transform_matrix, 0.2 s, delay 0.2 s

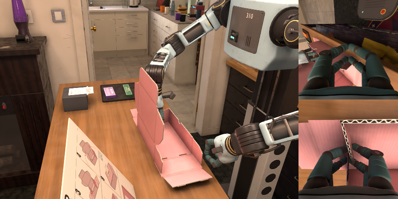R 430 -45 18, -1 0 -100, -8 100 0, 0, tips 17 0 128, 19 14 128, -19 6 125, -19 -8 125. L 297 230 43, 5 -66 -75, -6 74 -67, 0, tips 18 7 130, 19 -6 131, -19 -6 130, -19 7 130. Base. Camera 660 804 570, -21 -87 -45, -97 23 1
right matrix: -0.997 -0.077 -0.008 0.430 -0.077 0.997 0.000 -0.045 0.008 0.000 -1.000 0.018; gripper: 0.000; thumb: 0.017 0.000 0.128; index: 0.019 0.014 0.128; middle: -0.019 0.006 0.125; ring: -0.019 -0.008 0.125
left matrix: -0.997 -0.060 0.050 0.297 -0.078 0.743 -0.665 0.230 0.002 -0.667 -0.745 0.043; gripper: 0.000; thumb: 0.018 0.007 0.130; index: 0.019 -0.006 0.131; middle: -0.019 -0.006 0.130; ring: -0.019 0.007 0.130
base: 0.000 0.000 0.000

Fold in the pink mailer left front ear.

right matrix: -0.997 -0.077 -0.015 0.431 -0.077 0.997 -0.004 -0.043 0.015 -0.003 -1.000 0.011; thumb: 0.018 0.011 0.121; index: 0.019 0.000 0.123; middle: -0.019 -0.004 0.120; ring: -0.019 0.005 0.120
left matrix: -0.997 -0.061 0.049 0.343 -0.078 0.743 -0.665 0.228 0.004 -0.667 -0.745 0.038; thumb: 0.018 0.005 0.129; index: 0.019 -0.004 0.129; middle: -0.019 -0.004 0.129; ring: -0.019 0.005 0.129
